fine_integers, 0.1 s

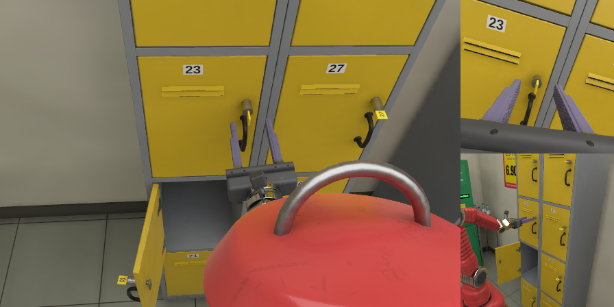R 553 102 721, 100 1 -3, 2 -99 13, 62. Camera -52 247 1410, 61 -11 -78, -9 -99 7
55334,10170,72117,21923,1534,21320,6190

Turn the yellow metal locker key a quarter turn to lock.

51110,10390,73078,22336,1686,21233,7348
